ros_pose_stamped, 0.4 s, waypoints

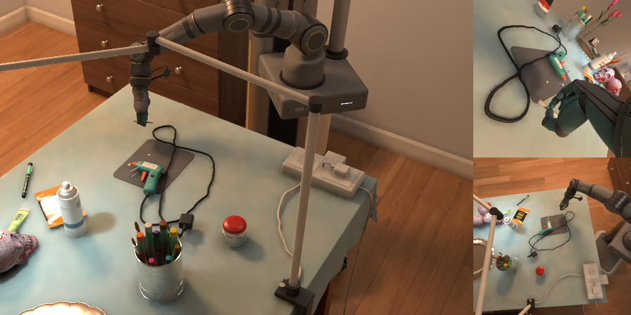R 115 -524 50, -9 1 -100, 95 -29 -9, 0, tips 14 31 90, 16 46 92, 6 37 56. Camera 1631 -621 1188, -74 19 -65, 23 97 2
pose: {position: {x: 0.1152, y: -0.5238, z: 0.0503}, orientation: {x: -0.802, y: -0.595, z: 0.033, w: 0.032}}
gripper: {position: 0.0000}
thumb: {thumb_x: 0.0145, thumb_y: 0.0306, thumb_z: 0.0903}
index: {index_x: 0.0155, index_y: 0.0458, index_z: 0.0920}
middle: {middle_x: 0.0058, middle_y: 0.0368, middle_z: 0.0562}

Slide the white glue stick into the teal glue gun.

pose: {position: {x: 0.1504, y: -0.5128, z: 0.0645}, orientation: {x: -0.661, y: -0.746, z: 0.066, w: 0.051}}
thumb: {thumb_x: 0.0144, thumb_y: 0.0316, thumb_z: 0.0895}
index: {index_x: 0.0155, index_y: 0.0448, index_z: 0.0911}
middle: {middle_x: 0.0058, middle_y: 0.0368, middle_z: 0.0572}
